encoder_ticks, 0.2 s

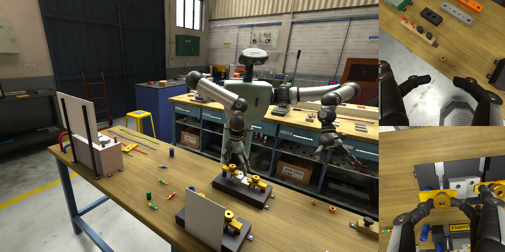R joints 115 20 -120 96 -67 21 106, 553 -105 122, 1 0 -100, 53 85 1, 28, tips 0 -23 144, 23 79 145, 0 23 146, -23 77 145. L joints 123 65 -119 120 -65 -16 -126, 588 335 189, 57 2 -82, 4 -100 0, 39, tips 0 30 129, 23 -101 131, 0 -28 131, -23 -103 129. Torso joints 717. Base. Camera 1435 -231 655, -93 -11 -35, -12 99 2
3358,2275,684,3140,1291,2281,3254,28,0,-23,144,23,79,145,0,23,146,-23,77,145,3448,2786,697,3415,1312,1864,614,39,0,30,129,23,-101,131,0,-28,131,-23,-103,129,717,0,0,2048

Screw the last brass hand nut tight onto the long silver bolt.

3352,2276,696,3135,1277,2278,3317,13,0,7,129,23,79,145,0,-23,118,-23,77,145,3447,2785,697,3414,1312,1864,614,40,0,30,129,23,-103,128,0,-27,131,-23,-103,129,717,0,0,2048
